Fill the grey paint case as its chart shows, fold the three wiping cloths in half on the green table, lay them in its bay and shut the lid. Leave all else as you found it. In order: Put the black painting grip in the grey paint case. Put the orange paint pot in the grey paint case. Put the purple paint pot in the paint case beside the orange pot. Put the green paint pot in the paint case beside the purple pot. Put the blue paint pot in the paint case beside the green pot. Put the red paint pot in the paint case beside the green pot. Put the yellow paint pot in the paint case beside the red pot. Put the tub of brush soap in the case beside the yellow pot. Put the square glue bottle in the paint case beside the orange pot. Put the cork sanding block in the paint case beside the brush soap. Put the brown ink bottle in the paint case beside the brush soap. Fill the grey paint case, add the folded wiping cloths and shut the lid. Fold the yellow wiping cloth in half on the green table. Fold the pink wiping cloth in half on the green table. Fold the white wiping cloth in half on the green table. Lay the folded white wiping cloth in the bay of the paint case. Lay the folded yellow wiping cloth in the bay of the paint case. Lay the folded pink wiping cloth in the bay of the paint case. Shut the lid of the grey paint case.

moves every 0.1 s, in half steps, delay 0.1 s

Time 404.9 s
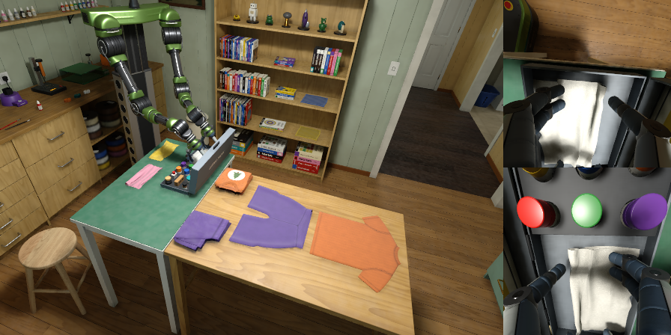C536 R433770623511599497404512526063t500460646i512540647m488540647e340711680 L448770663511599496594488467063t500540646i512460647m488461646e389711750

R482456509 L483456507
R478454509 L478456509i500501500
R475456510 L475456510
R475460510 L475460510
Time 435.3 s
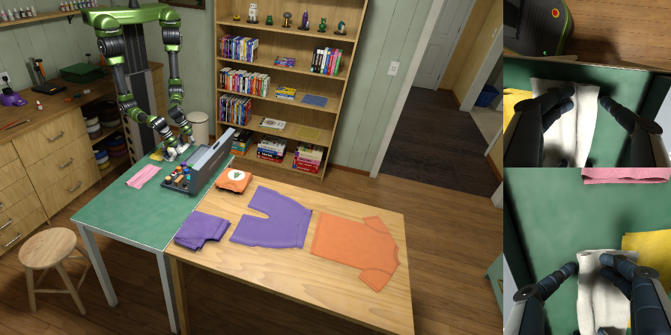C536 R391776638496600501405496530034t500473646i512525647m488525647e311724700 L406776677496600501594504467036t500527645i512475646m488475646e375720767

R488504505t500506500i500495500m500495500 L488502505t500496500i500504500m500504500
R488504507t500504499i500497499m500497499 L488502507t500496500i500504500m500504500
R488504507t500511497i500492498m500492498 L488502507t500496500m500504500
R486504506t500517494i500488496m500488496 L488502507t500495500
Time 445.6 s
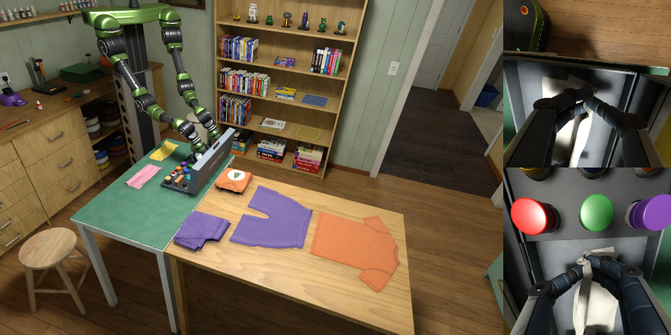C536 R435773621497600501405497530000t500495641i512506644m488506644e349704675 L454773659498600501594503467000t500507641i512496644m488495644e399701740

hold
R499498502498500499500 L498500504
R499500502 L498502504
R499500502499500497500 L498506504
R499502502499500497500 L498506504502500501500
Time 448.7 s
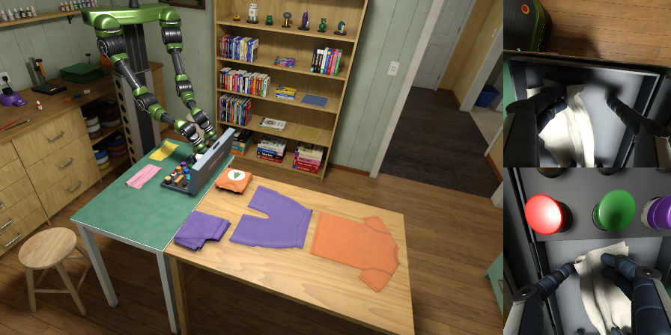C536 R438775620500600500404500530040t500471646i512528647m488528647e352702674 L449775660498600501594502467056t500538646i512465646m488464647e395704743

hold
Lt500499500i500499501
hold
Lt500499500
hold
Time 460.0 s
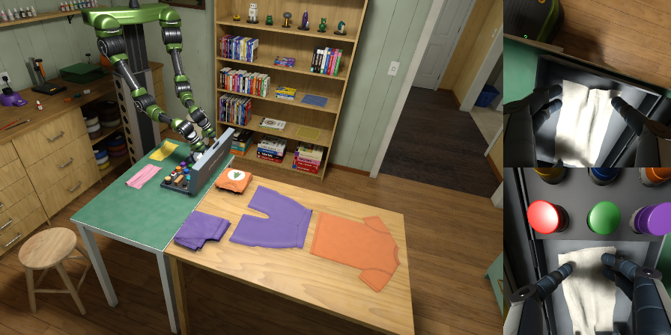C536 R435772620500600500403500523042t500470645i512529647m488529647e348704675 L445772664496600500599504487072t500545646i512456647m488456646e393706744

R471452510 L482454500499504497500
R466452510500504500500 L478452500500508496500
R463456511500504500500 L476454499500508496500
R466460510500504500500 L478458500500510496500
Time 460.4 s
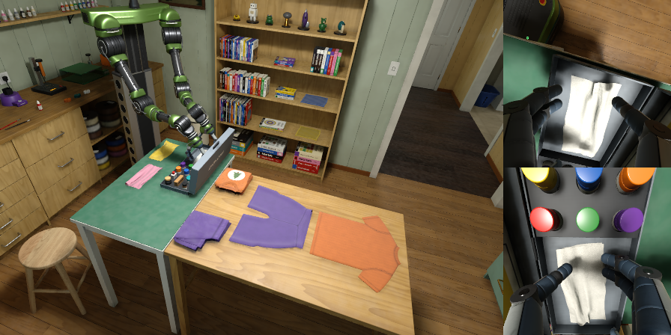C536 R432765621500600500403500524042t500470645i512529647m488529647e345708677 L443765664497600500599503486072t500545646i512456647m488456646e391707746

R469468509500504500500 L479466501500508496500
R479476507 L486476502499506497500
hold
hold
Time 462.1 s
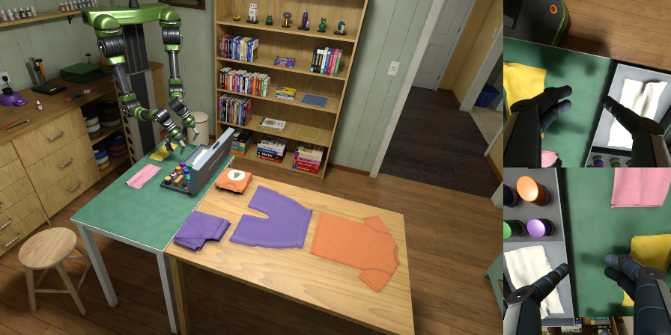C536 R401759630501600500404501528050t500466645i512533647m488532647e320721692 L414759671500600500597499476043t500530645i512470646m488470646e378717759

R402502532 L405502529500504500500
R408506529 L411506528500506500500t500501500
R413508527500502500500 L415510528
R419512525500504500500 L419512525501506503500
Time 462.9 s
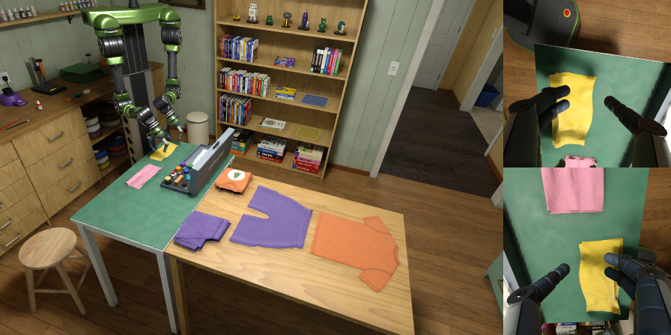C536 R372762639500600500405500531050t500466645i512533647m488532647e302725708 L386762679500600500596500471050t500534645i512467647m488467647e369721769

R434516521499504502500 L434516521500506500500
R441514520 L442514518
R450512516 L452512517500504500500
R467506513 L466508510
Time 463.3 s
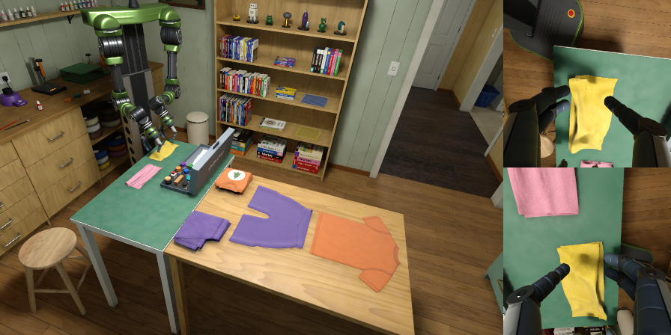C536 R362765641500600500405500533050t500466645i512533647m488532647e296725715 L376765682500600500595500468050t500534645i512467647m488467647e367722772

hold
R493500505500500500500
hold
hold
R499498502
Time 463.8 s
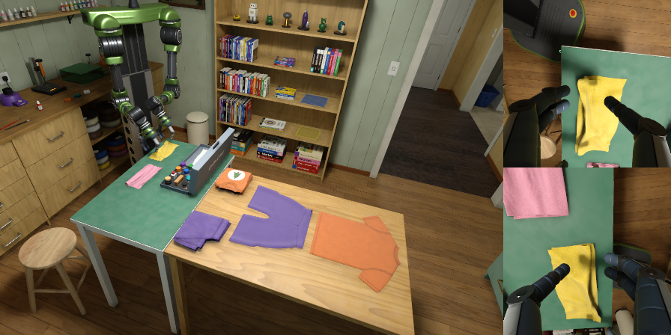C536 R359765642500600500406500533050t500466645i512533647m488532647e294724719 L373766683501600500594500467050t500534645i512467647m488467647e366722773

R499500502t500504500i500496500m500496500 Lt500496500i500504500m500504500
R496506503t500505500i500495500m500495500 L496504505t500495500i500505500m500505500
R495514502t500505500i500495500m500495500 L494512504t500495500i500505500m500505500
R491522505499500497500t500501500i500499500m500499500 L490522506498500499500i500502500m500502500
R491528505t500507499i500494499m500495499 L490530506499500497500t500490497i500508498m500508498
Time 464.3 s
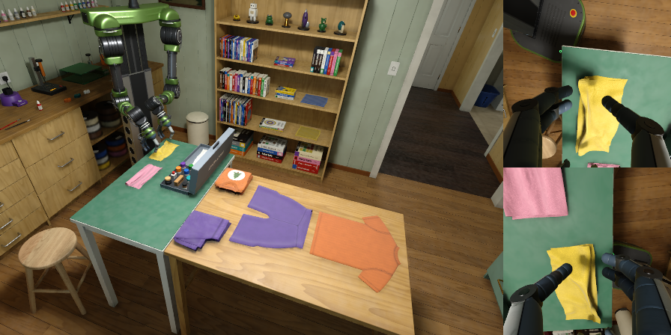C536 R358766642500600500406500533041t500470645i512529647m488528647e294724719 L372766683500600500594500467041t500530645i512471647m488471647e366722773

R491530505t500502500i500498500m500498500 L490532506t500497499i500503499m500503499
R492532503499500497500t500505499i500495499m500495499 L490532506499500497500t500491498i500507499m500507499
R495530502t500499500i500501500m500500501 L493530505t500504502i500498501m500498501
R496528503i500501500 L496528503
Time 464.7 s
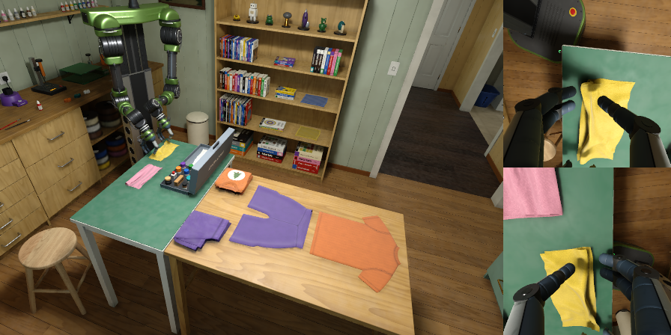C536 R357771643501600500406501533034t500474645i512525646m488525646e293724721 L371771683502600500594498467029t500523644i512477646m488477645e366722774

R498522504t500498501 L498524504
R499518502m500501500 L501520503
R499514502 L501514503
R499512502 L501512503
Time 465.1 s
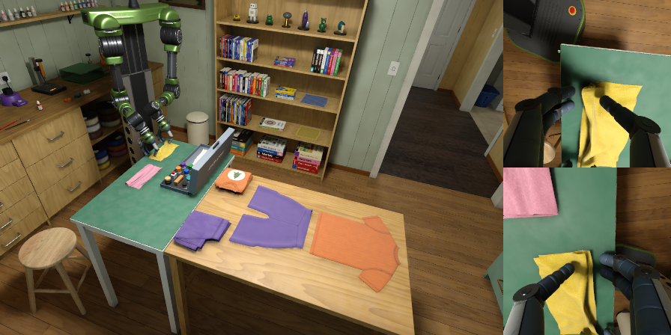C536 R357775643502600500406502533036t500473645i512526646m488526647e293724721 L370775684502600499594498467036t500527646i512475646m488474646e366723775

R499508502 L499508502
R499506502 L499506502
hold
hold
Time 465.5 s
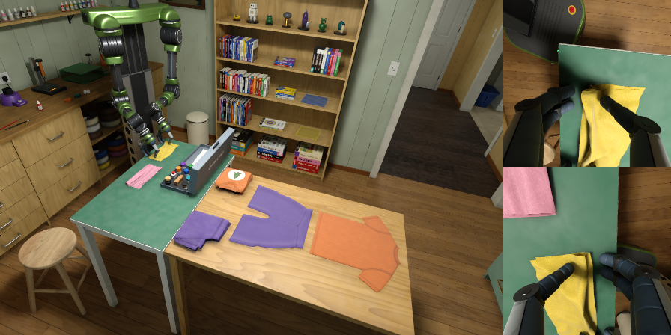C536 R357777643502600499406502533036t500473646i512526646m488526647e293724722 L371777684502600499594498467036t500527646i512474646m488474646e366723775

hold
R504502502t500509500i500492500m500492500 L502502501t500491500i500508500m500508500
R506502501t500503499i500499500m500498500 L504502500t500497499i500502500m500502500
R507502499t500509497i500494498m500492498 L507502499t500490497i500508498m500508498
R509502500t500516494i500488497m500485496 L510502498t500483494i500514496m500513496
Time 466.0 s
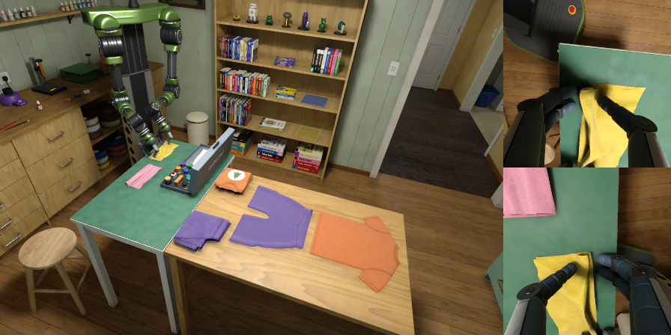C536 R357776643502600500406502533030t500477646i512523646m488525647e293724721 L370777684502600499594498467030t500523646i512477647m488477647e366722775

R510502498t500520492i500484495m500481494 L510502498t500480492i500518495m500516495
R509500500t500515494i500487496m500486496 L510500498t500485494m500513496
R507498499t500509496i500490497m500490497 L509498500t500491496i500510497m500509497
R507498499t500506499m500493499 L506498501t500495499i500506499m500506499
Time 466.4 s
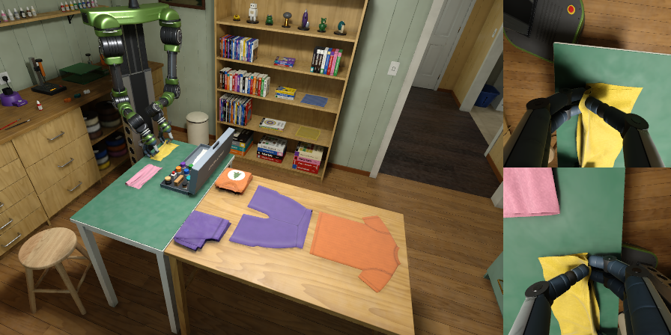C536 R358777642502600500406502533000t500495638i512509642m488509642e293724720 L372777683502600499594498467000t500504639i512492642m488492642e366722775

Rt500504500i500495500m500494499 L506500501t500497500i500504499m500504500
Rt500503500i500497500m500495499 L504500502t500499501i500503500m500502500
R502498501t500501501i500498500m500497500 Lt500501502i500501501m500501501
Rt500499502i500500501m500498500 Lt500503502i500500501m500499501
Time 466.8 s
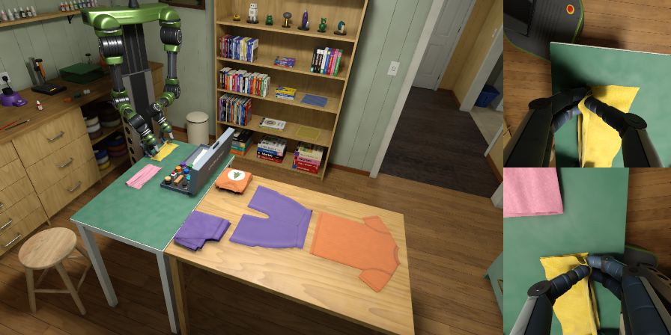C536 R359777642502600500406502533000t500495640i512508644m488509644e293724720 L373777683502600499594498467000t500505640i512492644m488492643e366722774

Rt500497502i500501501m500500501 Lt500504502i500499501
Rt500496502i500502501 Lt500504502i500498501m500498501
Rt500497502i500502501m500501501 Lt500503502
Rt500497502i500502501m500502501 Lt500503502i500497501m500497502
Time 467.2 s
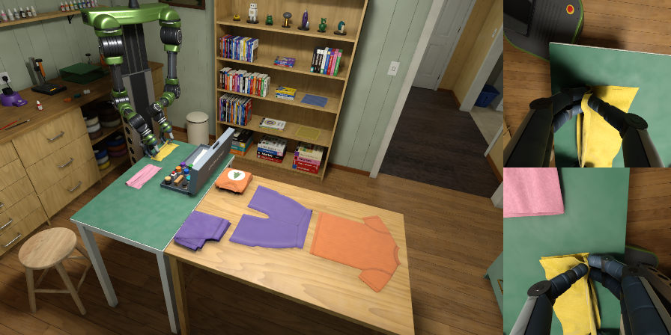C536 R359777642502600500406502533000t500492643i512509645m488509645e293724719 L373777683502600499594498467001t500509643i512491645m488491644e366722774

Rt500497502i500502501
L499500502
Lt500502501i500498501
Lm500497501
Ri500501501m500501501 Lt500502501
Rt500497501 L499500502t500503501i500497501m500496501
Lt500507501i500494501m500493501
Rt500498501 L499498502t500511501i500490501m500490501
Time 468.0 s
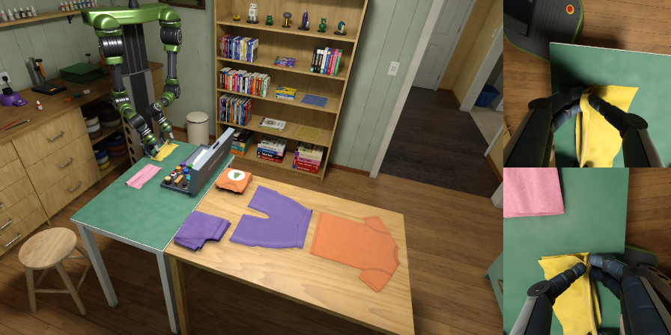C536 R359777642502600499406502533004t500490644i512511646m488510646e293724720 L373777683502600499594498467006t500511644i512489646m488489646e366722774

L499494502t500510501i500490501m500490501
L499492502t500509501m500491501
L498490499499500497500t500506500m500495500
Lt500502500i500499500m500499500
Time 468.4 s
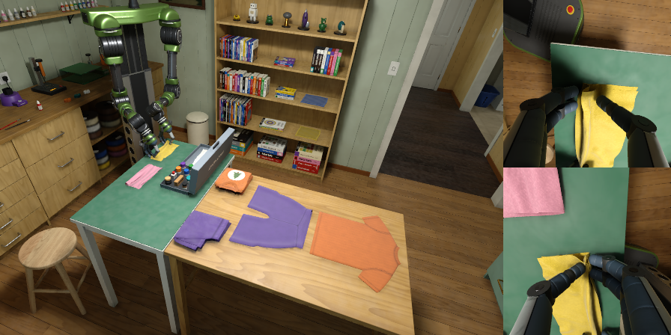C536 R359777642502600499406502533004t500489644i512511646m488510646e293724719 L373776683502600499594498467026t500522645i512479647m488479647e366722774

L500494500t500499500
L502500501
L502504501
L501506503
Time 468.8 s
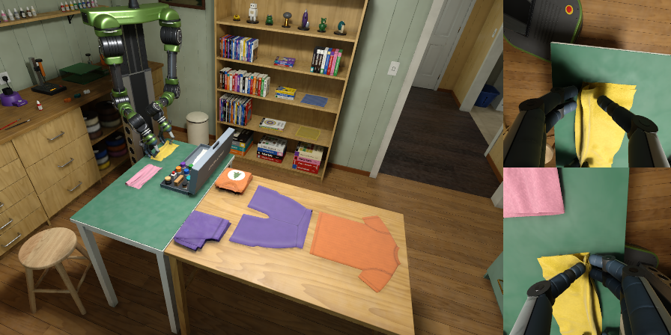C536 R359777642502600499406502533004t500489645i512511646m488510646e293724719 L373776682503600499594497467028t500523645i512478647m488478646e366722774

L499508502
hold
hold
hold
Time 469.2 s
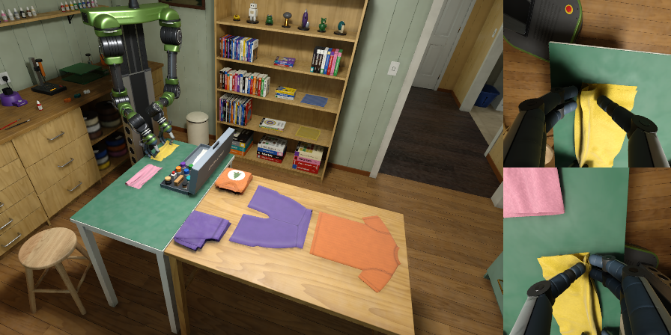C536 R359777642502600499406502533004t500489645i512511646m488510646e293724719 L373777682503600499594497467028t500523645i512479646m488478646e366722774

L504502500t500495500i500505500m500505500
L507502499
L512502497t500495500
L512502497t500496500i500505500m500505500
L514502498i500505500
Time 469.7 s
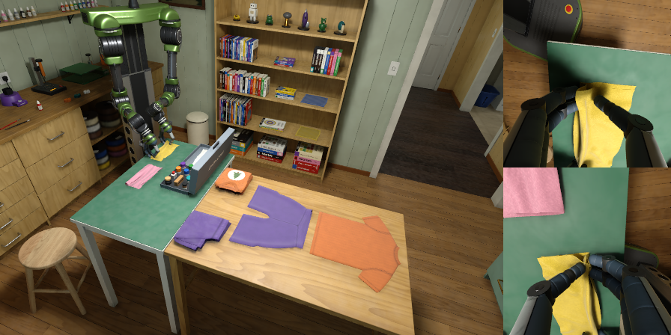C536 R359777642502600499406502533004t500489645i512511646m488510646e293724719 L374776682503600499594497467019t500518645i512481647m488483646e366722774

L514502498t500496499i500504499m500503499
L512504499t500488496i500511497m500508497
Lt500483492i500515494m500512495
R499502502 Lt500489495i500510497m500509497
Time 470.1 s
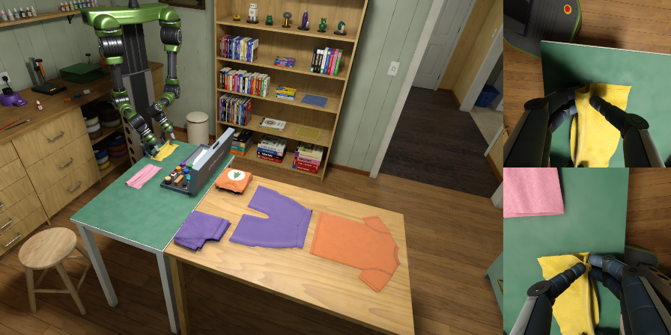C536 R359777642502600499406502533004t500489645i512511646m488510646e293724719 L376777681503600499594497467004t500509643i512487645m488489645e367722773

Lt500497499i500504499m500504499
Lt500501501i500501500m500501500
Lt500502502i500499501m500500501
Lt500503502i500498501m500499501
Lt500503502
Li500498501
Lt500502501m500498501
Rt500499501
Rt500506498i500495498m500495498 Lt500495498i500505499m500504499
Rt500514493i500488495m500488495 Lt500487494i500511496m500511496
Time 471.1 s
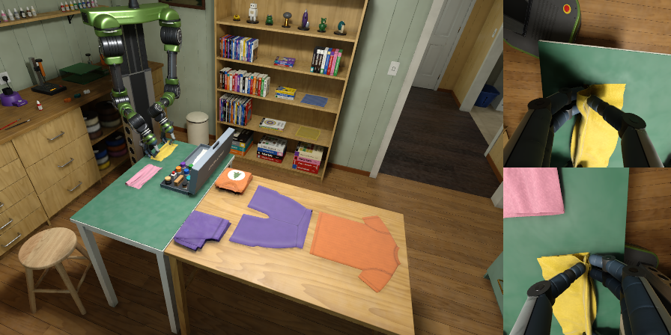C536 R359777642502600499406502533004t500490645i512511646m488510646e293724719 L376777681503600499594497467002t500508644i512489646m488491645e367722773

Rt500522487i500482491m500482491 Lt500479488i500517492m500517492
Rt500520488i500483492m500483492 Li500517492m500517492
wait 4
R502498501 L501498503
R502494501 L501494503
R502490501 L502490501
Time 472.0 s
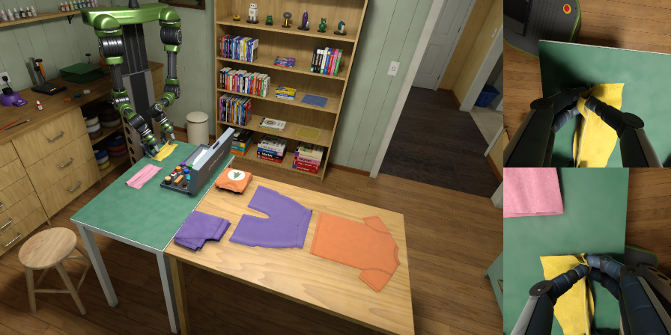C536 R359777642502600500406502533000t500495642i512507645m488507645e293724720 L376777681503600499594497467000t500504642i512492645m488493645e367722773

R502486501 L502488501
R502484501 L504484502
R504480502 L504480502
R506478501 L506478501
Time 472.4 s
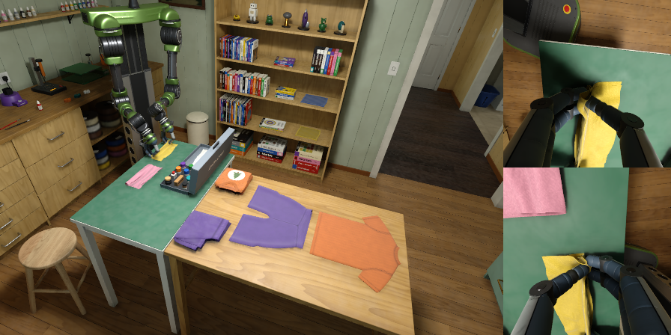C536 R360776642502600500406502533000t500495642i512507645m488507645e294724719 L377775681503600499594497467000t500504642i512492645m488493645e367722773

R509474500 L506474501501500503500
R511472496499500502500 L507472499
R512470497 L510470498
R512470497501500503500 L510470498501500503500
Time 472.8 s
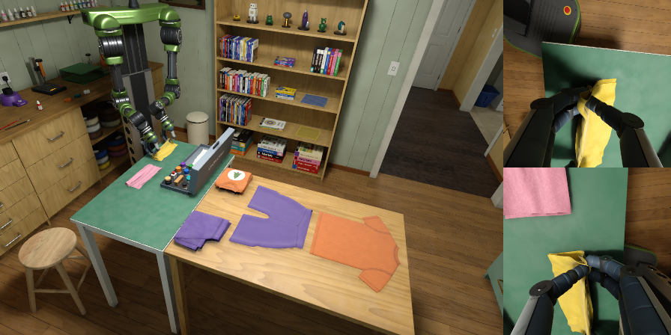C536 R361773641502600499406502533000t500495642i512507645m488507645e294724718 L377773681503600499594497467000t500504642i512492645m488493645e367722773

R512470497 L510472498
R512474497 L509474500501500503500
R510476498 L506478501
R507484499 L506482501
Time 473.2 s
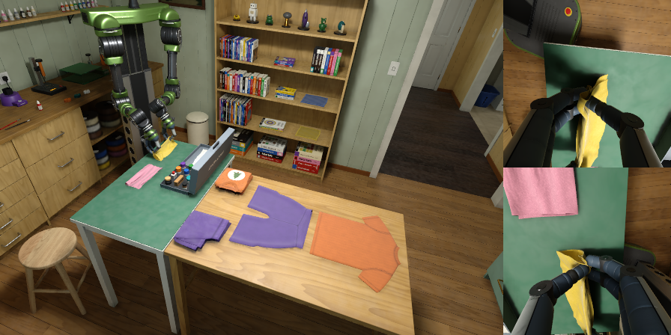C536 R363768641501600500406501533000t500495642i512507645m488507645e296725716 L379768680501600500594499467000t500504642i512492645m488493645e367722772

R504488500499500502500
R502494501
hold
hold
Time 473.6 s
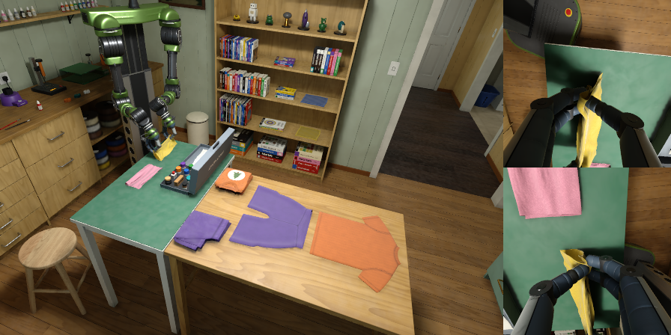C536 R364766640500600500406500533000t500495642i512507645m488507645e296725715 L380766680501600500594499467000t500504642i512492645m488493645e368722771

hold
R504492502 L504492502
R509484500 L506484501
R514472498 L512474499
R520466496 L516466499
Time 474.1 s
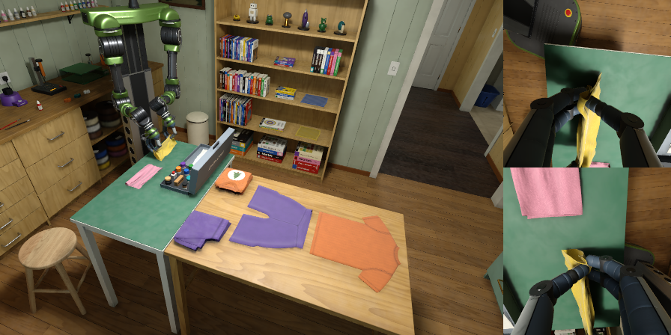C536 R365765640500600500406500533000t500495642i512507645m488507645e297725714 L380765680501600500594499467000t500504642i512492645m488493645e368722771

R524460496 L521460497
R529458494 L527458495
R537458493 L532458493
R542458492 L539458492
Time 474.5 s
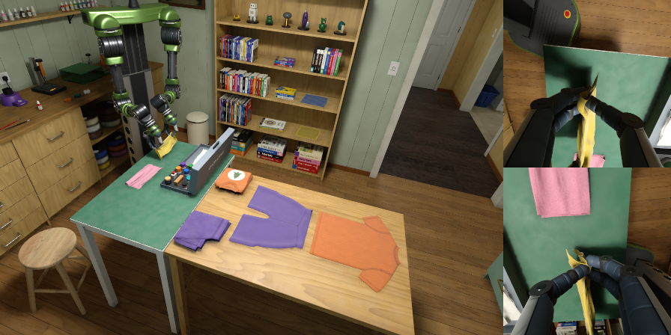C536 R368759639500600500406500533000t500495642i512507645m488507645e299725711 L384759679501600500594499467000t500504642i512492645m488493645e368721770

R549460491 L546460493
R552460490 L551460491
R556462490 L555462491
R559464489 L556464490
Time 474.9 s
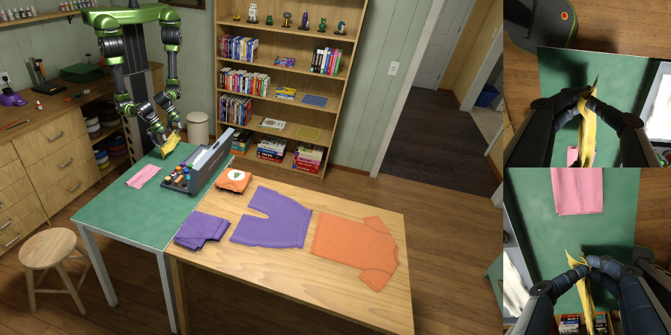C536 R376753637500600500406500533000t500495642i512507645m488507645e304725705 L390753677500600500594500467000t500504642i512492645m488493645e370720767

R562470486 L562472488
R566476483 L564478487500500500500
R571484483 L571484483
R574490481 L573490482
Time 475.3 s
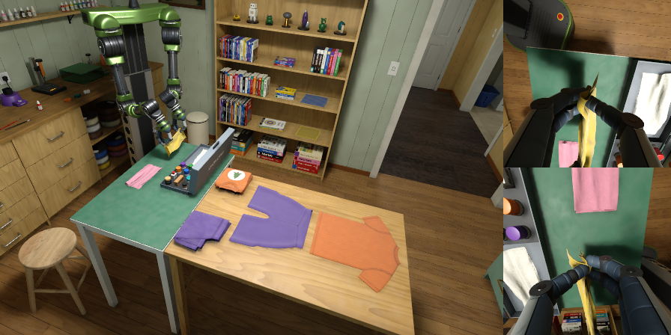C536 R385749635500600500406500533000t500495642i512507645m488507645e311724699 L400749675500600500594500467000t500504642i512492645m488493645e373719763

R577494480 L576494481
R578496478 L577496480
R578496478 L577496480
R577496480 L577496480
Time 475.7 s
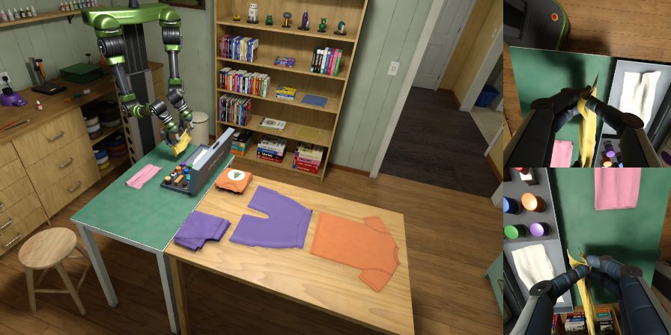C536 R397748631499600500406500533000t500495642i512507645m488507645e319722692 L411748672500600500594500467000t500504642i512492645m488493645e377717759

R577496480 L576498481
R577496480 L577496480
R575496479 L574498481
R572498480 L572498480
